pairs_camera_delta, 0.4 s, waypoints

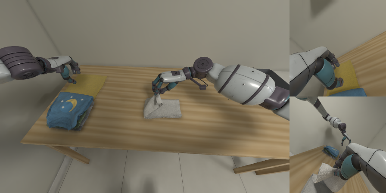R 69 -27 614, -49 58 65, -87 -30 -39, 0, tips 19 43 154, 31 62 155, 7 64 156. L -388 -113 607, 0 44 90, 4 90 -44, 44, tips 21 -26 153, 30 -90 154, 6 -91 154. Base. Head 0 49. Camera 1395, 0 -66 -75

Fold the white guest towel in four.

R: position x=+36 y=+23 z=+28 rotation rx=-0.5 ry=-2.2 rz=+2.0 thumb thumb_x=+5 thumb_y=+31 thumb_z=-12 index index_x=-3 index_y=-19 index_z=-9 middle middle_x=+0 middle_y=-12 middle_z=-7 | L: position x=+0 y=+0 z=+0 rotation rx=+0.6 ry=-0.3 rz=+0.1 grip=+1 thumb thumb_x=+0 thumb_y=+0 thumb_z=+0 | base forward=+0 left=+0 turn_left=+0.0
